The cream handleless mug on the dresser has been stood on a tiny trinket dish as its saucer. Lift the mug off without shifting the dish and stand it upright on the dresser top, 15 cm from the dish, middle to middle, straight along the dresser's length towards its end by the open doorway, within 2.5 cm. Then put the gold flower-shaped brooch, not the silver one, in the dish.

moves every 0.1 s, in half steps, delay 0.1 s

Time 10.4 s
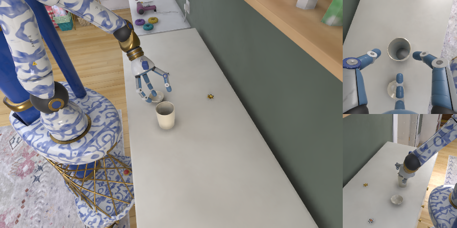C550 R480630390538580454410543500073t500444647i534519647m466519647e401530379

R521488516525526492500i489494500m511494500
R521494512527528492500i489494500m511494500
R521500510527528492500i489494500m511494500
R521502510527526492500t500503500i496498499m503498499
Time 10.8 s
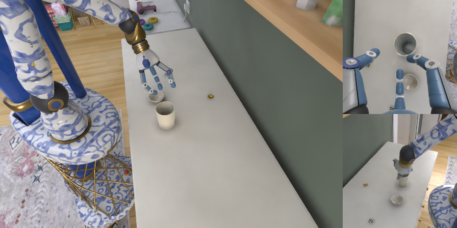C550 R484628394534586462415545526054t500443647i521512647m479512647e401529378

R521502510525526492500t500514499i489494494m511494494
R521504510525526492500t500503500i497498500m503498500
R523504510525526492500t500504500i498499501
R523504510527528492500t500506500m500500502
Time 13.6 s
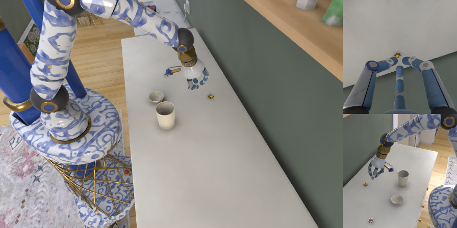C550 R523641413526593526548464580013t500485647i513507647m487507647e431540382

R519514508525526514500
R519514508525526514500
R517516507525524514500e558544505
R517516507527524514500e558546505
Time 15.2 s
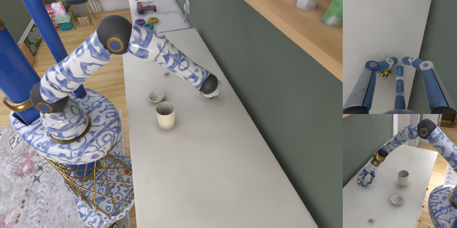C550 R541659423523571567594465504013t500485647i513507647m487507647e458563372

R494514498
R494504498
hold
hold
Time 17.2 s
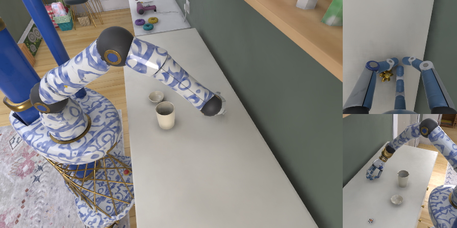C550 R542662401525571566594465501012t500488646i513507647m488508646e459565362

R491496491
R485498483
R482500468
R479500456500504500500
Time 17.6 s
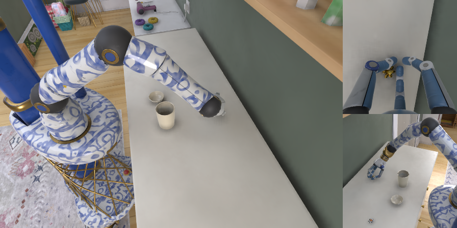C550 R541661399526571566594465501014t500484647i513507647m487507646e458564361

R477500438500510500500
R474500426500514500500t500500499
R473500418500516500500t500501499
R471502417500518500500e497502482
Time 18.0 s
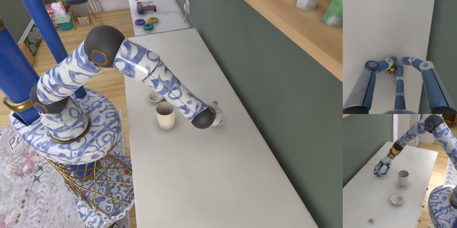C550 R537661385531571563593465494014t500484647i513507647m487507646e455561356

R466502419500518500500t500501500e495500484
R464500421500518500500e493498481
R460500421500518500500e492498479
R460502421500520500500e491498481
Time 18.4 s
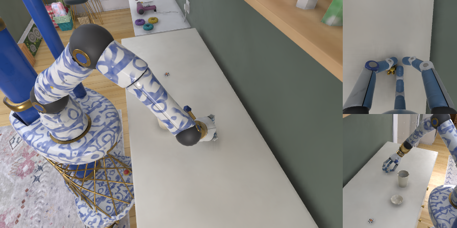C550 R530661368540571559591464481013t500485647i513507647m487507646e450557349

R456502424500520500500
R454502426500520500500
R452502428500520500500
R450502428500520502500
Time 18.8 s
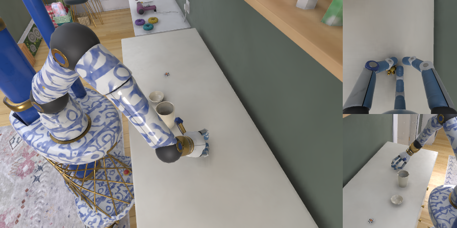C550 R522661352549570552587464467013t500485647i513507647m487507646e444554343

R446502429500522502500
R443502431500522500500
R441502435500520500500
R441502437500520500500
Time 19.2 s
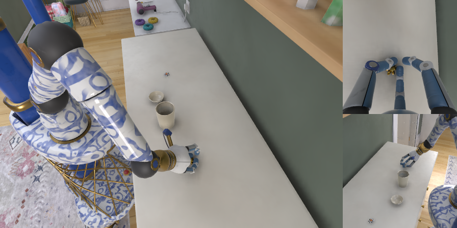C550 R511661337556570543581464453013t500485647i513507647m487507646e437550338

R437502437500520500500
R435502441500520502500e488494497
R432502442500520502500e488494499
R432502446500520500500
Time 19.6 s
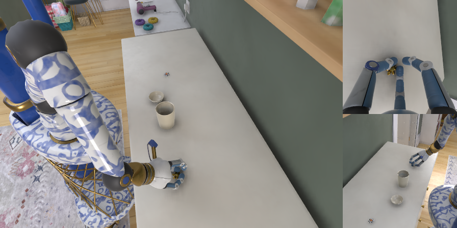C550 R498661323562571534573465441013t500485647i513507647m487507646e431548334

R430502446500520500500
R428502450500518500500
R433502456500516500500
R441504463500514502500
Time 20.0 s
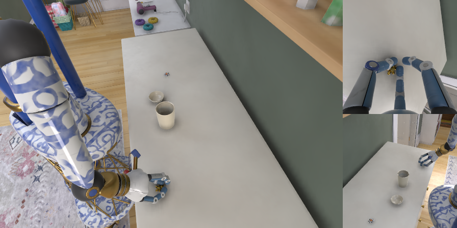C550 R484661313567570525563464431013t500485647i513507647m487507646e424546331

R458504473500508502500
R473502482500506500500
R489506491
R500510500
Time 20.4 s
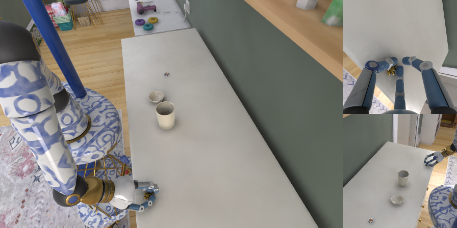C550 R476661307568571520559464427013t500485647i513507647m487507646e421545329

hold
hold
Rt500497501
R500506498
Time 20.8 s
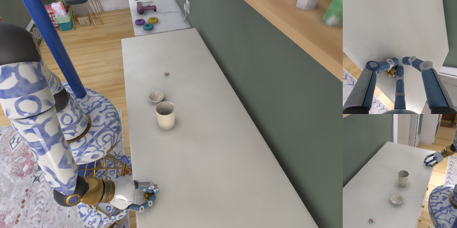C550 R477662308568571520559464427012t500488646i513507647m488508646e421546328

Rt500496502m499499500
R500500498
R498496498
R492496497500502500500t500496502
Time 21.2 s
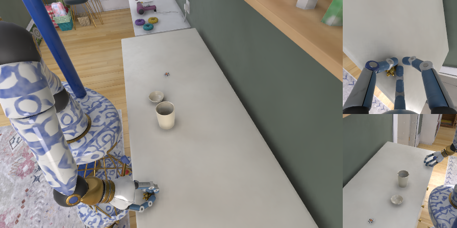C550 R477661307568571520559464427013t500486646i513507647m487507646e421546329

R485498493500504500500
R475500488500506500500t500501500
R467502483500508500500t500502499
R469502483500506500500
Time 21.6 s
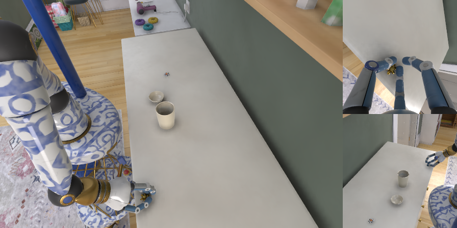C550 R473661306568571518556465425014t500484648i513507647m487507646e420545329

R475502486500504500500
R481502490
R485500493t500497500i502501500m498502500
R490494495504502498500t500492500i507504500m493505500
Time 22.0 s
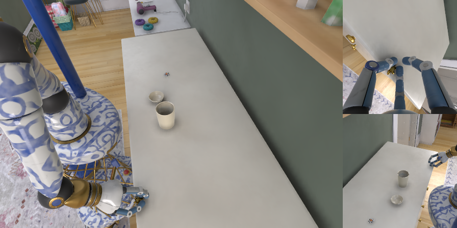C550 R469661303569571516554464424014t500485647i513507647m487507646e418545328

R496486496510506499500t500487500i512507500m488507500
R496482498518512499500t500484500i515509500m485509500
R494482498522518498500t500482500i516509500m484509500
R490488497526520498500t500482500i516509500m484509500
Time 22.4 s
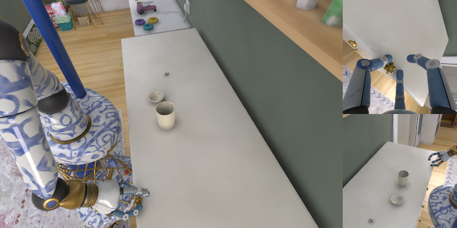C550 R468657303570569518549472417043t500470647i525515647m474515646e416544328

R486494495528522498500i512507500m488507500
R484498495528522498500
R482502497528520496500
R480504496528520496500
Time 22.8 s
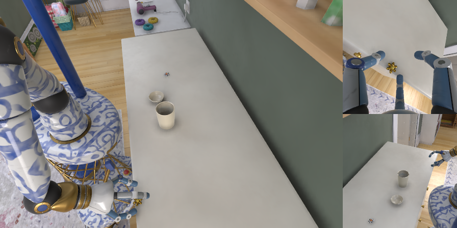C550 R466655303574564520534489407074t500455647i539522647m461522646e415544327

R482502495528522498500
R482502495528522498500
R482504497528520498500
R482504497528520498500
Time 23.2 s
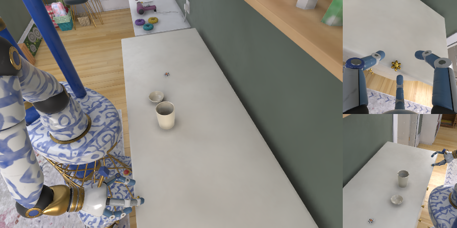C550 R463655302578559520518510402075t500455647i540523647m460523646e413546323

R482502497526520498500
R484506497526522498500
R488508497526522496500
R496512498524518498500
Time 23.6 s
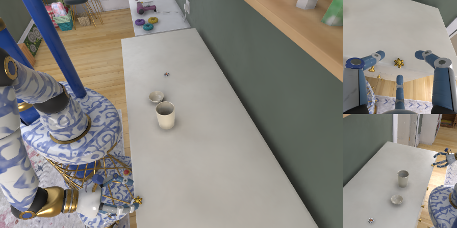C550 R460656302582554519503529404075t500455647i540523647m460523646e412548319

R504518500518514497500
R512522501512508499500
R516522503508506499500
R516520503504504498500e532508505
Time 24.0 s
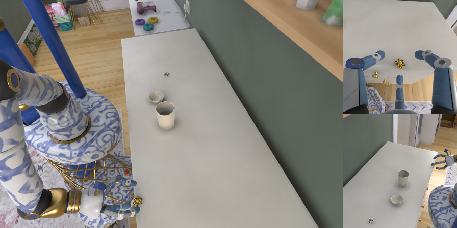C550 R462659302584550518495541409075t500455647i540523647m460523646e413552315

R512518503504504500500
R506512500
hold
hold
